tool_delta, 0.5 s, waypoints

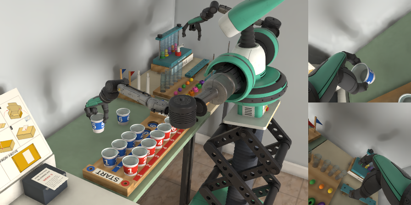R 237 690 2056, -5 100 3, -87 -6 49, 82, tips 15 -1 124, 24 95 125, 6 95 126, -10 41 66, -22 39 60. L -228 828 1337, -2 100 1, 87 2 -49, 52, tips 15 -14 124, 23 -81 126, 6 -81 125, -9 -41 58, -21 -41 52. Base. Camera 998, 1 49 87, 100 -2 0

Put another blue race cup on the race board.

R500500500500500500501t500500500i500500501m500500500r500500500l500500500 L601553488500500500484t500489499i500506500m500507499r499499499l500499498 B500500500
